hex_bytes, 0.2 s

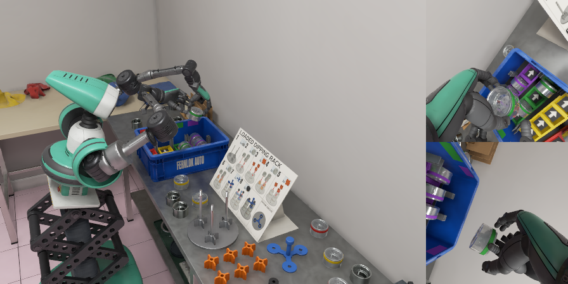R -107 769 1708, 87 43 -23, 25 1 97, 74, tips 15 3 125, 24 91 125, 7 91 125, -10 40 66, -21 39 59. L -66 781 1708, -35 93 9, -91 -32 -27, 60, tips 15 -9 125, 24 -83 125, 6 -85 125, -10 -43 56, -22 -42 51. Base. Camera 1059, 1 49 87, 100 -1 0

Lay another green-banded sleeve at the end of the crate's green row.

8137FF8078008008003AD800800800800800800800800800800800800800800800800800800800800800874800800800800800800800800800800800800800800800800800800
